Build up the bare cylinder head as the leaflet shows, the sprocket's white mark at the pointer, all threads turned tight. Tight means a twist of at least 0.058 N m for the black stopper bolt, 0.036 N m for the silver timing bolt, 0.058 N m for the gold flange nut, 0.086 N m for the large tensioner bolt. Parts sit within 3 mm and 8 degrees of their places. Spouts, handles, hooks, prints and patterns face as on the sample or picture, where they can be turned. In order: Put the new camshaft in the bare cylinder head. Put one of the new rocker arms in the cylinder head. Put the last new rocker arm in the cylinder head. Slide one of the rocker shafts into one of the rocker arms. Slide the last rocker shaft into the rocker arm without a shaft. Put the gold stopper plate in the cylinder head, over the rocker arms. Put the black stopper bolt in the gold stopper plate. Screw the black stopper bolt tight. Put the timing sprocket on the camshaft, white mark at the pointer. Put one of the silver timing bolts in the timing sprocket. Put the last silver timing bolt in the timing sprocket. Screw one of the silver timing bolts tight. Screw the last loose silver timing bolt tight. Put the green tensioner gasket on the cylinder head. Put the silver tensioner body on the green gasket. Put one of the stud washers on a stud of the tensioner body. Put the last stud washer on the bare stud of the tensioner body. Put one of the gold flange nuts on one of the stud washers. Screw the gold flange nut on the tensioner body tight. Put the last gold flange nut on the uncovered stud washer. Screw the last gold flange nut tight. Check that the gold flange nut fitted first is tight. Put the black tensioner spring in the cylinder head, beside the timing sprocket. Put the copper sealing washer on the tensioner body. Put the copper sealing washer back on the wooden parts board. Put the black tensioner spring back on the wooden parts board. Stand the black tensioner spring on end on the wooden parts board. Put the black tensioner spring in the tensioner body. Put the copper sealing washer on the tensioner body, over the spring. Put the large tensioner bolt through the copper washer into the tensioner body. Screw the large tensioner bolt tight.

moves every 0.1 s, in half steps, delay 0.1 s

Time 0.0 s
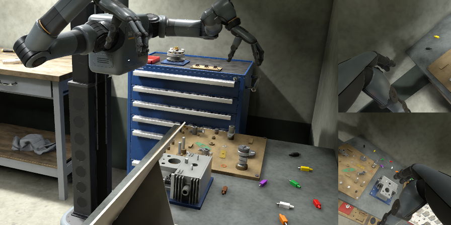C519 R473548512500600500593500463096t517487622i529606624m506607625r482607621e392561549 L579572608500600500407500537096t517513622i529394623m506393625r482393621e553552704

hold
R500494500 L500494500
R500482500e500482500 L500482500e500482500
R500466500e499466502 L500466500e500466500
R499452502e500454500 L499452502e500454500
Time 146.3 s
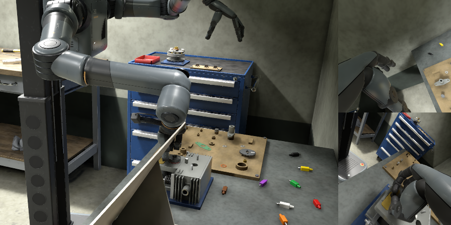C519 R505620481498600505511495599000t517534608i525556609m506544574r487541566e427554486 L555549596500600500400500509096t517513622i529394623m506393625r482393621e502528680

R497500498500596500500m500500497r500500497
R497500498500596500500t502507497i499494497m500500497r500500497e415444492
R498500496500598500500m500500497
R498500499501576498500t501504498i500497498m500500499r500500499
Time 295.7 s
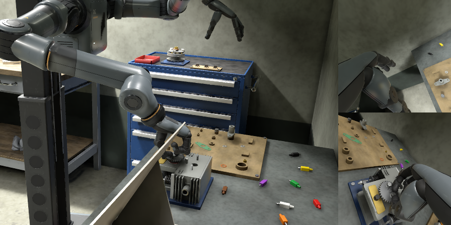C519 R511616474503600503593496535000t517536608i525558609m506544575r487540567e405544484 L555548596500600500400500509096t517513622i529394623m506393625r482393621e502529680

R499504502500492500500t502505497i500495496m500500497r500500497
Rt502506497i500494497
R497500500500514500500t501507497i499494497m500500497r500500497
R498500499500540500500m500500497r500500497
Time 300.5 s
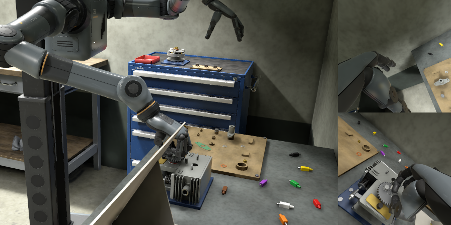C519 R510617474505600501598495480000t517536608i525556609m506544569r487540561e397547486 L555548596500600500400500509096t517513622i529394623m506393625r482393621e502529680

R500502497500572500500m500500497r500501497
R500502497500578500500
R501502496500560500500
R501502496500530500500t505521487m500501498r500501499
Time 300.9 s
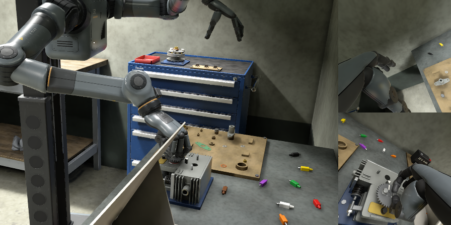C519 R510617474505600499579495439000t516536608i525556609m506544565r487541557e398563492 L555548596500600500400500509096t517513622i529394623m506393625r482393621e502529680

R502502494500510500500t503511495i499490494m500500499
Rt501500500i500500499m500500501r500500501
Rt501499500i500501500r500499501
R501502496t501498500i500502500
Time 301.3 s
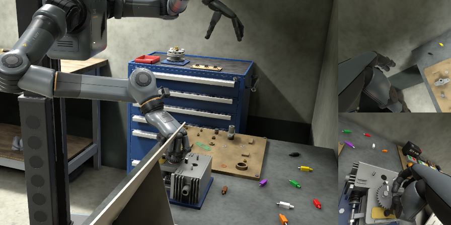C519 R510616474505600498570495428000t515535608i525556609m506544564r487542557e399566493 L555548596500600500400500509096t517513622i529394623m506393625r482393621e502529680

R501500498500498500500t500498500i500503501
R499498502500494500500t500498500i500503500
R500498503500474500500e488476489
R500498503500446500500t501499500i500502500
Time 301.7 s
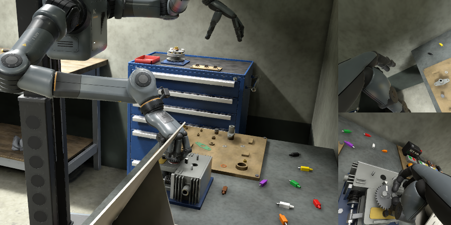C519 R510617474505600498571495430002t515533608i525559610m506544565r487541558e399566493 L555548595500600500400500509096t517513622i529394623m506393625r482393621e502529680

R500498500500428500500t501500500i500501500m500499504r500499504
R500500500500422500500t501500500m500500506r500499505e500404466
R503500500500426500500m500500506r500499506
R503498500501434498500t501500500m500500505r500500505
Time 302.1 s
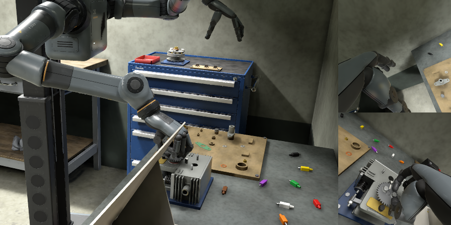C519 R510617474505600500595496470003t516532608i525560609m506543569r487540561e396552487 L555548595500600500400500509096t517513622i529394623m506393625r482393621e502529680

R503498500501442498500e537430482
R503496500501464498500m500500502r500500502
Rr500500501
R497498500500498500500
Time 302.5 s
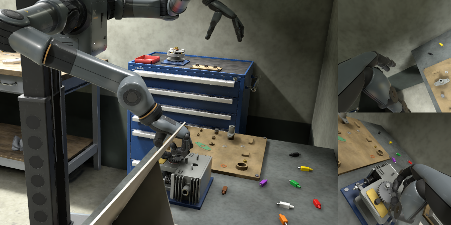C519 R511616474505600503599495509003t517532608i525560609m506543574r487540566e403537483 L555549596500600500400500509096t517513622i529394623m506393625r482393621e502529680

hold
hold
R500502500499526502500e484524506
R499502502500550503500e469550512
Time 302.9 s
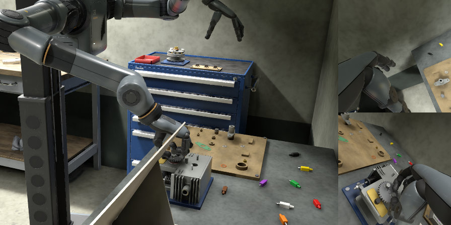C519 R511616474505600503599495510003t517532608i525560609m506544574r487540566e403537483 L555548595500600500400500509096t517513622i529394623m506393625r482393621e502529680

R496502502500562500500
R497500500498574499500
R500500500500574497500
R503498500500544497500
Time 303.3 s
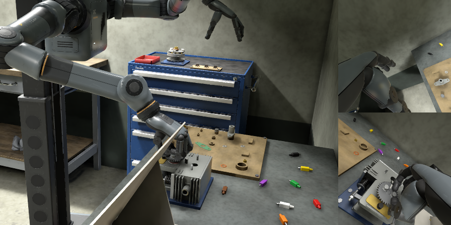C519 R510617474504600500594496467003t517532608i525560609m506544574r487540566e397551487 L555548595500600500400500509096t517513622i529394623m506393625r482393621e502529680

R502500501500514500500
hold
Rt500504500i500496500
Rt500505500i500494500
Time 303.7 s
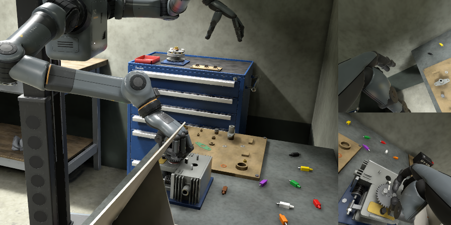C519 R510617474505600499586495449003t517532608i525560609m506544574r487540566e397558490 L555548595500600500400500509096t517513622i529394623m506393625r482393621e502529680

R500502500
R500502500t500498500
Rt501505497i500494496
Rt502514492i499487491m500500497r500500497
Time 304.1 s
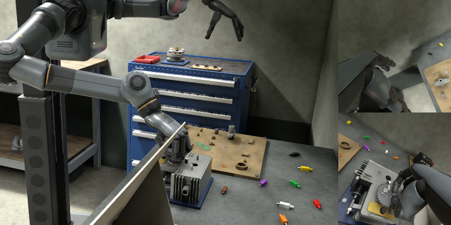C519 R510616474505600499586495449000t517534608i525556610m506544574r487540566e397558490 L555548596500600500400500509096t517513622i529394623m506393625r482393621e502529680

Rt504522488i499482486
Rt504522487i499481485m500500497r500500497
Rt504522487i498480485m500500497r500500497
R500502500500502500500t504522487m500500497r500500497
